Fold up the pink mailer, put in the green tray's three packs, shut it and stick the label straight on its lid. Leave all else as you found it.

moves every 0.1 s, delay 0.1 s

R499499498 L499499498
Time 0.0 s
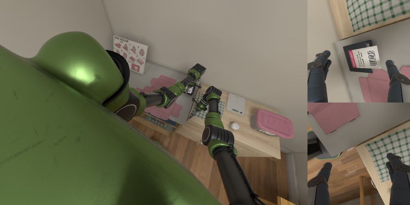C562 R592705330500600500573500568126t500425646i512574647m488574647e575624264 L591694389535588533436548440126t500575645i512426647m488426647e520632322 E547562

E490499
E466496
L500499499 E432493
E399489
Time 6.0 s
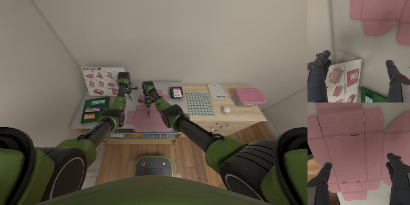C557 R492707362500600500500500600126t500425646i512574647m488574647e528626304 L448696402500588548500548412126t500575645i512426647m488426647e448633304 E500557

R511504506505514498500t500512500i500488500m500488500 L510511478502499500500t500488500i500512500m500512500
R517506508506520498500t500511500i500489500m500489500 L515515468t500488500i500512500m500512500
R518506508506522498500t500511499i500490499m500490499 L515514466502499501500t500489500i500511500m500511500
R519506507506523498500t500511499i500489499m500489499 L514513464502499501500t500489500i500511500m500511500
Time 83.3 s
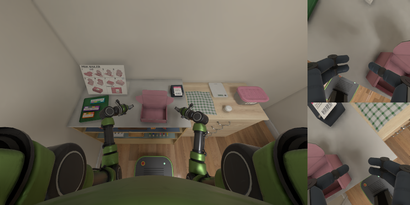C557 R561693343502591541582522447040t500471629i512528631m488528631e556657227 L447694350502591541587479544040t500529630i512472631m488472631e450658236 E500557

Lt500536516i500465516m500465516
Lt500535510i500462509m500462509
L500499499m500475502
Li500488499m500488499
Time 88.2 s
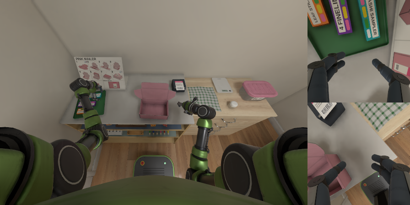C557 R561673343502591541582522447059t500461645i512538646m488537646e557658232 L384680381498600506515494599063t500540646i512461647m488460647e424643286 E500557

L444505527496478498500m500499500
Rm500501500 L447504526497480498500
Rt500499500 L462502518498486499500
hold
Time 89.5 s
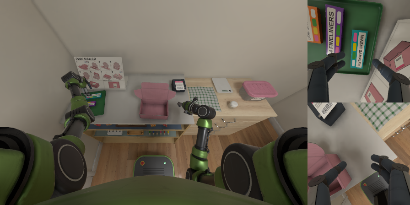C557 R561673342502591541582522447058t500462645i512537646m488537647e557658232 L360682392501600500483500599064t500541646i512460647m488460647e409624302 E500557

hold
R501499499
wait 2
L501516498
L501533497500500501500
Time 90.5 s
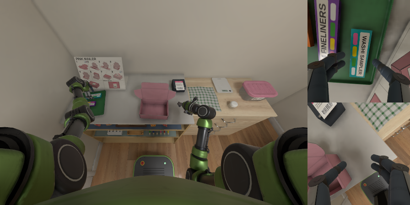C557 R561673343502591541582522447058t500462645i512537646m488537647e557658232 L360694392500600500483500599064t500541646i512460647m488460647e409624302 E500557

L501515498
hold
hold
Lt500496500i500504500m500504500
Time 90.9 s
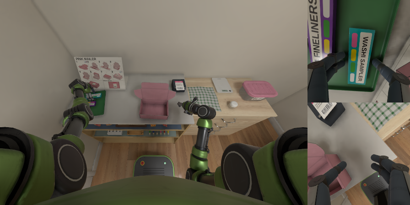C557 R561673343502591541582522447058t500462645i512537646m488537647e557658232 L360699392500600500483500599064t500541646i512460646m488460646e408622304 E500557

Lt500488500i500512500m500512500
Lt500488500
Lt500498500i500502500m500502500
Lt500492498i500506499m500506499
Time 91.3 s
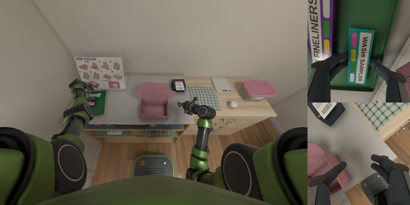C557 R561673343502591541582522447058t500462645i512537646m488537647e557658232 L360699392500600500483500599046t500532646i512469647m488469647e408621304 E500557

Lt500488496i500509498m500509498
Lt500486496i500511498m500510498
Lt500488497i500511498m500511498
Lt500489498
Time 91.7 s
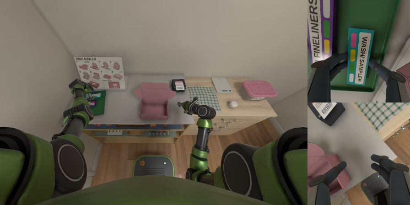C557 R561673343502591541582522447058t500462645i512537646m488537647e557658232 L360699392500600500483500599043t500529644i512469646m488469646e408622304 E500557

Li500511498
hold
hold
L501480499
L502459499
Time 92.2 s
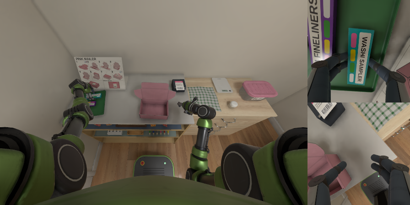C557 R561673343502591541582522447058t500462645i512537646m488537647e557658232 L360699392500600500483500599042t500529645i512469646m488469646e408621304 E500557

L505442498500501500500
L511439493500502500500
L526450487500504500500
L542465479500506500500
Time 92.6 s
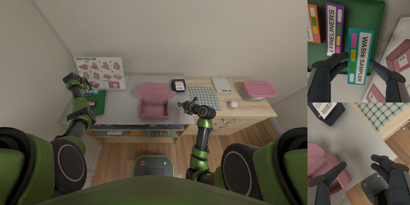C557 R562673342502591541582522447058t500462645i512537646m488537647e557658232 L362682391500600500484500599042t500529645i512470646m488470646e411626300 E500557

L555481474499508500500
L560491472499509499500
L563496471499510499500
L563498471500510499500
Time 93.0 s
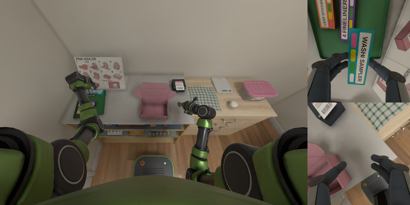C557 R561673343502591541582522447058t500462645i512537646m488537647e557658232 L379675383500600500493500600042t500529645i512470646m488470646e420637293 E500557

L563499470500510500500
L563499471500510500500
L563499471499510500500
L563499471499510499500
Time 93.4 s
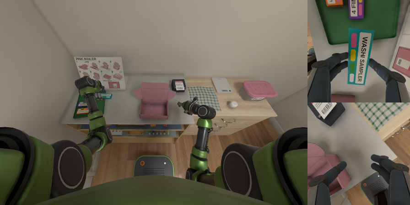C557 R561673343502591541582522447058t500462645i512537646m488537647e557658232 L400675373499600501505499600042t500529645i512470646m488470646e430647282 E500557

L562499471499509499500
L562498471500509499500
L562498471500510499500
L562498471500510499500
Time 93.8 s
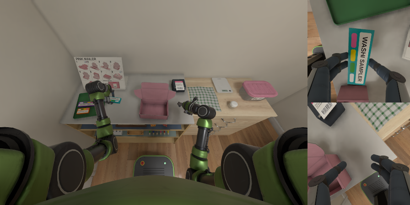C557 R561673343502591541582522447058t500462645i512537646m488537647e557658232 L421674364499600500516500599042t500529645i512470646m488470646e439653272 E500557

L562499472499510500500
L563499474499510500500
L564500478499510499500
L565500481500511499500
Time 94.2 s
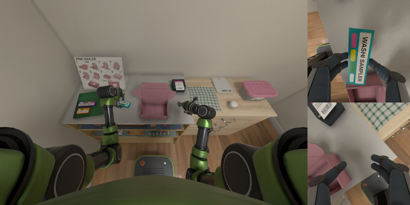C557 R561673343502591541582522447058t500462645i512537646m488537647e557658232 L442674355499600500527500596042t500529645i512470646m488470646e445656262 E500557

L566500485500512499500
L566501489500512499500
L567501493500512499500
L567502496500512500500
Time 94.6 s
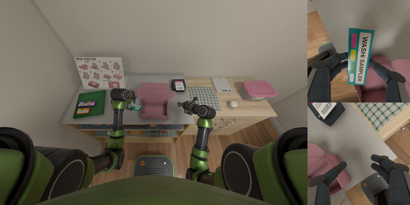C557 R561673343502591541582522447058t500462645i512537646m488537647e557658232 L464674351500600500540500592042t500529645i512470646m488470646e449657258 E500557

L568502498500513500500
L567503499500513499500
L564508500500512499500
L558515501500511499500
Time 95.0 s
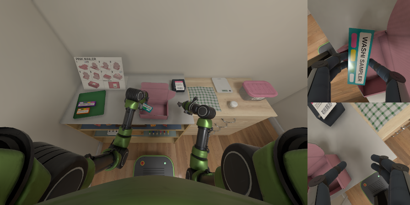C557 R561673343502591541582522447058t500462645i512537646m488537647e557658232 L487676350499600500553501585042t500529645i512470646m488470646e454656260 E500557

L543529504500508499500
L526540507500505499500
L511545507
L503543506
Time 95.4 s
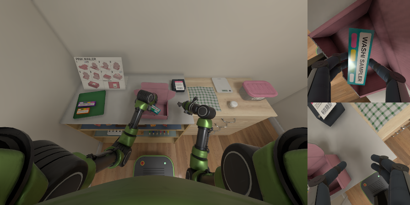C557 R561673343502591541582522447058t500462645i512537646m488537647e556658232 L501686352499600499561501580042t500529645i512470646m488470646e457655263 E500557

L500537503
L499529501
L499518499
hold
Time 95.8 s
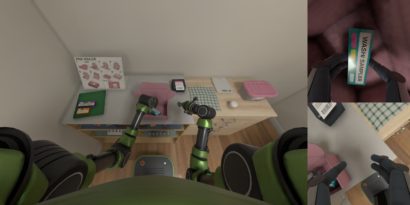C557 R561673343502591541582522447058t500462645i512537646m488537647e557658232 L501698353500600499561501579042t500529645i512470646m488470646e457655262 E500557

hold
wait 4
L499500499
L498500499
hold
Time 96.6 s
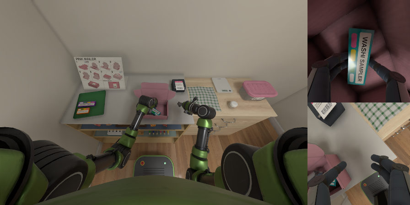C557 R561673343502591541582522447058t500462645i512537646m488537647e557658232 L501699353500600500561500579042t500529645i512470646m488470646e457656261 E500557

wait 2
Lt500492499i500508499m500508499
Lt500497500i500503500m500503500
Lt500501500i500499500m500499500
Lt500502500i500498500m500498500
Lt500503500i500497500m500497500
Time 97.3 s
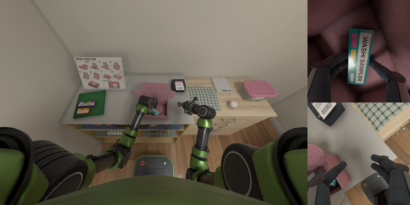C557 R561673343502591541582522447058t500462645i512537646m488537647e557658232 L501699354500600500561500579045t500531645i512469646m488469646e457656261 E500557

Lt500503500i500496500m500496500
hold
Lt500503500i500497500
hold
Li500498500
L500497499
L500481498
L500462497i500501500m500501500
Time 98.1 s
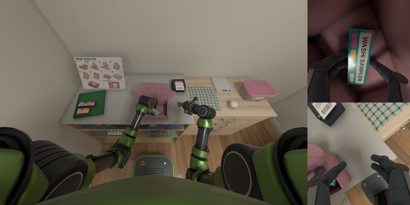C557 R561673343502591541582522447058t500462645i512537646m488537647e557658232 L501699353500600499561500579053t500535645i512464646m488465646e457656261 E500557

L499447494t500501500i500501500m500501500
L496443491m500500501
L482451490m500499500
L466462490
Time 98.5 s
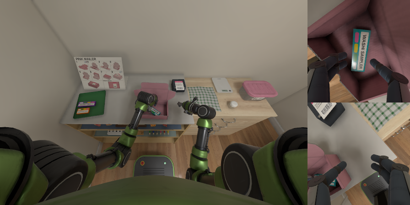C557 R561673343502591541582522447058t500462645i512537646m488537647e557658232 L501685352500600500561500579054t500536645i512465646m488465647e457655262 E500557

L451476491
L442484493501502503500t500505500i500496500m500496500
L440489495506511515500t500513500i500487500m500488500
L442490496512522529500t500520500i500479500m500480500
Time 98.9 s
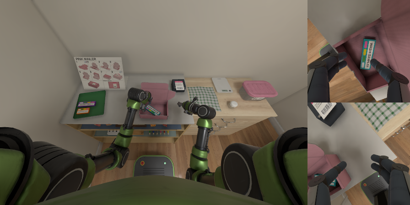C557 R561673343502591541582522447058t500462645i512537646m488537647e557658232 L487675349500600500561500579056t500537645i512464646m488464646e454656260 E500557

L443490497515531540500t500524500i500476500m500477500
L444490497514535544500t500517500m500483500
L443491498511537546500
L442492498508537546500
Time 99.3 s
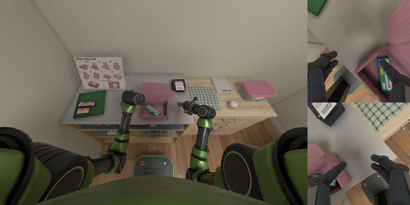C557 R561673343502591541582522447058t500462645i512537646m488537647e557658232 L466671349466592520579517559105t500562646i512439647m488440647e452657253 E500557

L440495499505538546500
L439497498501539545500
L439500498497540545500
L439502498494540544500
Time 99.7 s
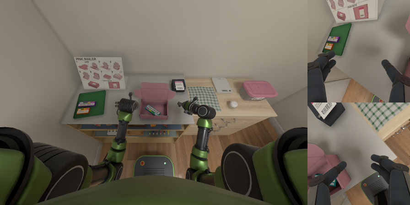C557 R561673343502591541582522447058t500462645i512537646m488537647e557658232 L446669349439563548579557525111t500565646i512437647m488437647e448658241 E500557

L439505499490540543500
L439508499487540542500
L439509499483541540500
L438510499480541539500
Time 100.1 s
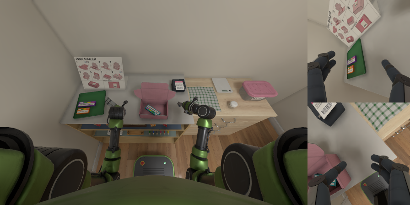C557 R561673343502591541582522447058t500462645i512537646m488537647e557658233 L425670350442538572544589488111t500565646i512437647m488437647e448657229 E500557

L438509499476541536500
L438509500473540535500
L438508501470540532500
L437508502468540530500
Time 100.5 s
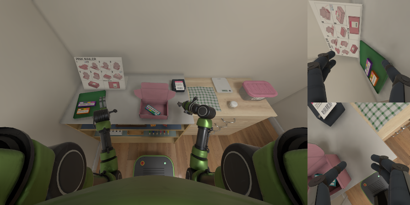C557 R561673343502591541582522447058t500462645i512537646m488537647e557658233 L405673350465538586490589456111t500565646i512437647m488437647e452658231 E500557

L437507502465540527500
L437506502463540524500
L438506502461539521500
L439506503459538519500
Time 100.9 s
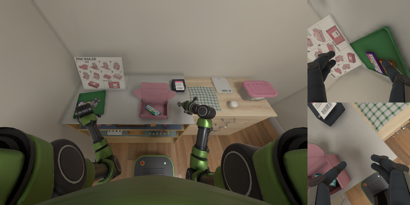C557 R561673343502591541582522447058t500462645i512537646m488537647e557658233 L384676351488563577440557444111t500565646i512437647m488437647e444658248 E500557

L440506504457538516500
L441506504455538513500
L442506504454537510500
L446505504456534508500
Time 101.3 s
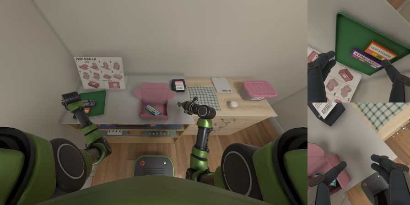C557 R561673343502591541582522447058t500462645i512537646m488537647e557658232 L364680352500591541410518461111t500565646i512437647m488437647e428652269 E500557

L462503503468524506500
L481500501483513503500
hold
hold
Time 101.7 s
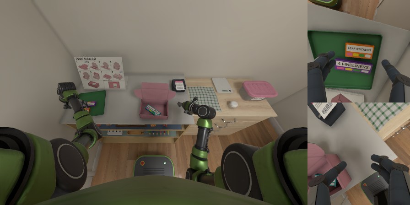C557 R562673342502591541582522447058t500462645i512537646m488537647e557658232 L350682352501600500401501487111t500565646i512437647m488437647e417641284 E500557

hold
hold
hold
hold
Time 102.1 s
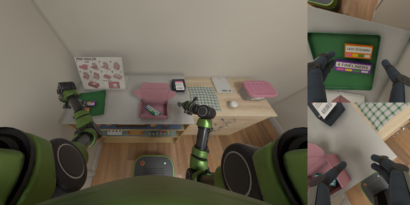C557 R561673343502591541582522447058t500462645i512537646m488537647e557658232 L349682352500600500401500488111t500565646i512437647m488437647e417641285 E500557

L502500500
hold
L502500499
hold
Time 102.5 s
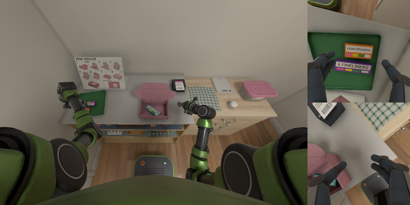C557 R562673343502591541582522447058t500462645i512537646m488537647e557658232 L350682352500600500401500488111t500565646i512437647m488437647e417641285 E500557

hold
L502517500
L504534501
L504540501
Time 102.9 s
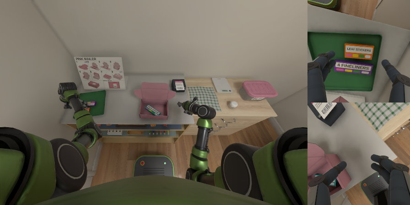C557 R561673343502591541582522447058t500462645i512537646m488537647e557658232 L350685352500600500401500488111t500565646i512437647m488437647e417641285 E500557

L503533500
L501526499
L501522498t500496500i500504500m500503500
L499514499t500490500i500505500m500510500
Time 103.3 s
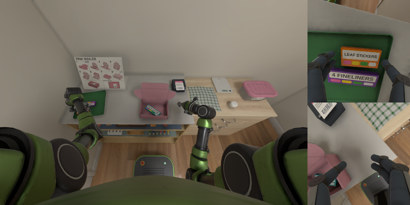C557 R562673343502591541582522447058t500462645i512537646m488537647e557658232 L351697352500600500401500488110t500565646i512437647m488437647e418642284 E500557

L498507499t500495500i500505500
Lt500495500i500505500m500504500
Lt500500499i500505500m500499500
Lt500496501i500503501m500503501
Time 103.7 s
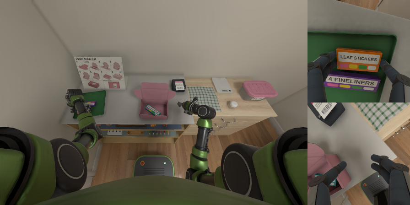C557 R561673343502591541582522447058t500462645i512537646m488537647e557658232 L350699353501600500401501488098t500558645i512442646m488442646e417642284 E500557

Lt500491501i500506501m500508501
Lt500485501i500510501m500513501
Li500511501m500513501
L501489498t500486500i500513501m500514501
L501470498i500513501m500514501
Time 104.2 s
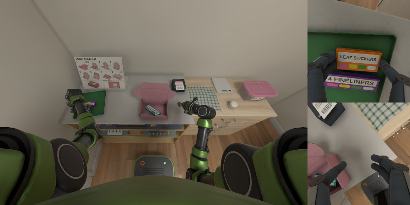C557 R561673343502591541582522447058t500462645i512537646m488537647e557658232 L350699353501600500401501488094t500555646i512443647m488443647e417642285 E500557

L503450499
L507439499i500512501
L520444499500502500500t500488501i500511501m500512501
L538458498500505500500i500510501
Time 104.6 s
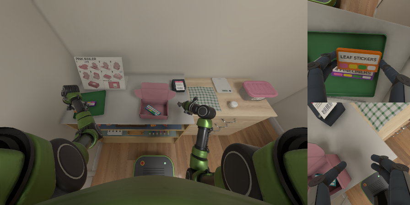C557 R562673343502591541582522447058t500462645i512537646m488537647e557658232 L351687352500600500401500488094t500555645i512444647m488444647e418642284 E500557

L555475498500507500500t500489501m500511501
L564487498500508500500t500488501
L568494498499508500500
L569497497499509500500t500487501i500511501
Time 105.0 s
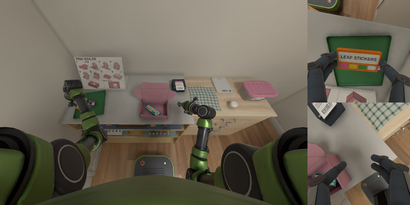C557 R562673343502591541582522447058t500462645i512537646m488537647e557658232 L366676352500600501400500495094t500555645i512444647m488444647e425646282 E500557

L569499497500509500500
L569499497500509499500
L568499498500508499500
L568498498500508499500t500486500m500512500
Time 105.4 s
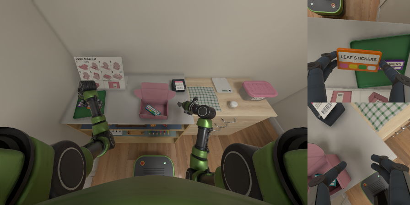C557 R561673343502591541582522447058t500462645i512537646m488537647e557658232 L389675352499600500400499505094t500555645i512444647m488444647e435651275 E500557

L568498498500508499500
L569498498500509499500
L568498497499509499500
L568499497500509500500t500488501i500509501m500510501
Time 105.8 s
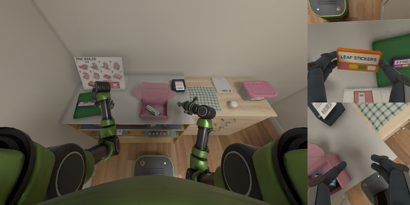C557 R561673343502591541582522447058t500462645i512537646m488537647e557658232 L411675351499600500401499515093t500555645i512444647m488444646e443653271 E500557

L568499498500509500500t500490501m500509501
L568499498500509499500t500491501i500508501
L568499498500509499500
L568499498500509499500t500489501
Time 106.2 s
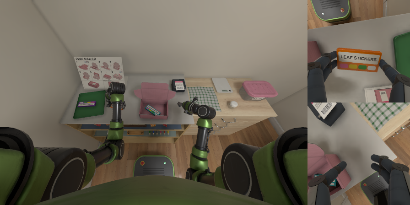C557 R561673343502591541582522447058t500462645i512537646m488537647e557658232 L434674351499600500403499525094t500555645i512444647m488444646e449654268 E500557

L568500498500509499500t500488501i500509501m500510501
L568500498500509499500t500487501
L568501498500510499500m500511501
L568501498500511499500i500510501
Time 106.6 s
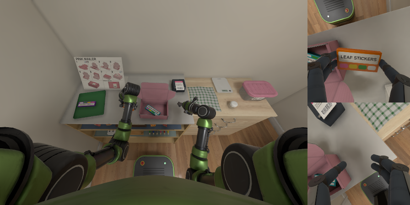C557 R561673343502591541582522447058t500462645i512537646m488537647e557658232 L457674351499600500406499535094t500555645i512444647m488444647e455654268 E500557

L568502498500511499500
L567502498500511500500
L567503498500510500500
L566504499500510499500
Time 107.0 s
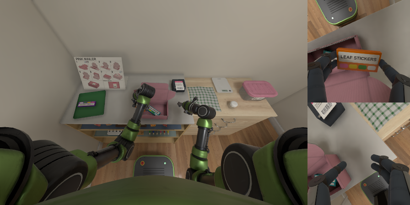C557 R561673343502591541582522447058t500462645i512537646m488537647e557658232 L481675350499600500412499547094t500555645i512444647m488444647e462653270 E500557

L559512502500509499500
L546525505500508499500
L529536508
L514541507
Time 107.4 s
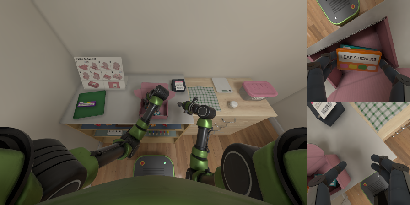C557 R561673343502591541582522447058t500462645i512537646m488537647e556658232 L501679351499600500417499556094t500555645i512444647m488444647e470650273 E500557

L504538506500501499500
L500533503
L499524501
L499513499
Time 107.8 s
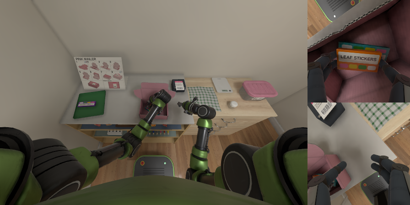C557 R561673343502591541582522447058t500462645i512537646m488537647e556658232 L505692354499600500418500558094t500555645i512444647m488444647e471650273 E500557

hold
hold
Lt500490501i500508501m500509501
Lt500497500i500503500m500503500
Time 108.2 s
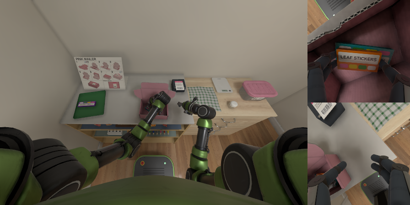C557 R561673343502591541582522447058t500462645i512537646m488537647e556658232 L505696354500600500419500558095t500556645i512443647m488443646e470650273 E500557

Lt500501500i500499500m500499500
Lt500502500i500498500m500498500
Lt500503500i500497500m500497500
Lt500504500i500496500m500496500
Lt500506500i500494500m500495500
Lt500506500i500494500m500495500
Lt500505500m500497500
Li500501500m500501500
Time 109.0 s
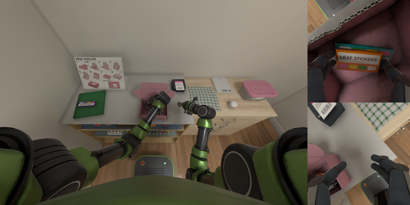C557 R561673343502591541582522447058t500462645i512537646m488537647e556658232 L505696354500600500419500558111t500564645i512435647m488436646e470650273 E500557

L499497499i500503500
L499481497
L499463495i500501500
L495449492t500494501i500502501m500504501
L488448489t500490502i500505501m500507501
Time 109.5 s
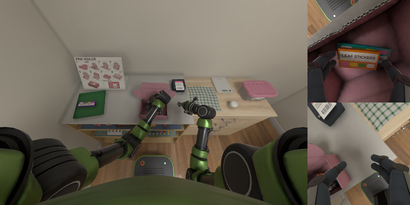C557 R561673343502591541582522447058t500462645i512537646m488537647e556658232 L505691353500600500419500558110t500565645i512438647m488438646e470650273 E500557

L472459489t500499500i500500499m500499500
L456473491i500498499
R499499499 L444485494t500504499i500497499
L440490495501497499500t500497500i500504500m500504500
